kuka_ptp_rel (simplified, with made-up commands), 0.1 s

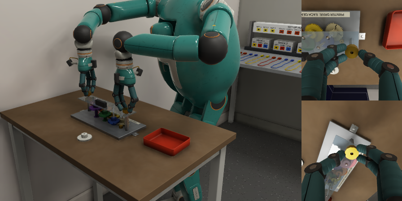R joints 94 23 -81 70 89 -80 -168, 505 26 104, -1 0 -100, -59 -81 1, 21, tips 0 -21 146, 12 17 147, -12 17 147. L joints 57 67 -48 112 -103 91 165, 420 269 105, 0 1 -100, -35 94 1, 22, tips 0 22 146, 12 -18 148, -12 -16 147. Torso joints 472. Base. Camera 741 1223 506, -38 -86 -35, -92 40 0

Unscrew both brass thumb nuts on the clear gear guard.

R: PTP_REL {A1 0.04, A2 -0.01, A3 0.02, A4 -0.08, A5 0.01, A6 -0.02, A7 -0.06}
R: GRIP(26.4)
R: SET_thumb({thumb_x 0.0, thumb_y -2.2, thumb_z -0.7})
R: SET_index({index_x 0.0, index_y 1.5, index_z -0.8})
R: SET_middle({middle_x 0.0, middle_y 1.4, middle_z -0.8})
L: PTP_REL {A1 0.06, A2 -0.08, A3 -0.02, A4 0.02, A5 -0.03, A6 0.04, A7 0.09}
L: GRIP(27.1)
L: SET_thumb({thumb_x 0.0, thumb_y 2.2, thumb_z 0.1})
L: SET_index({index_x 0.0, index_y -1.6, index_z 0.2})
L: SET_middle({middle_x 0.0, middle_y -1.3, middle_z 0.1})
